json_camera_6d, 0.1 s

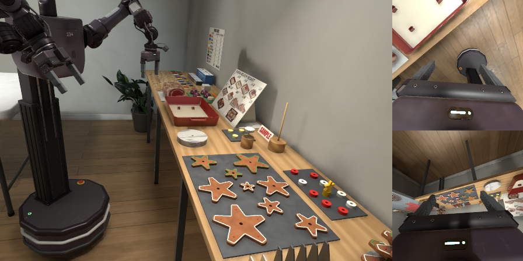R -415 -153 852, 49 81 32, 7 -40 92, 110. L -249 -307 1377, -10 91 40, -43 32 -84, 110. Base. Camera 555, 10 -91 -40
{"right": {"position": [-0.415, -0.153, 0.852], "rotation": [-0.870, 0.425, 0.250, 0.069, -0.396, 0.915], "gripper": 0.110}, "left": {"position": [-0.249, -0.307, 1.377], "rotation": [0.896, 0.258, -0.362, -0.433, 0.322, -0.842], "gripper": 0.110}, "base": [0.000, 0.000, 0.000]}

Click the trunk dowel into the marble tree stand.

{"right": {"position": [-0.415, -0.153, 0.852], "rotation": [-0.870, 0.425, 0.250, 0.069, -0.397, 0.915], "gripper": 0.110}, "left": {"position": [-0.249, -0.306, 1.377], "rotation": [0.896, 0.257, -0.363, -0.433, 0.322, -0.842], "gripper": 0.110}, "base": [0.027, -0.037, 0.075]}
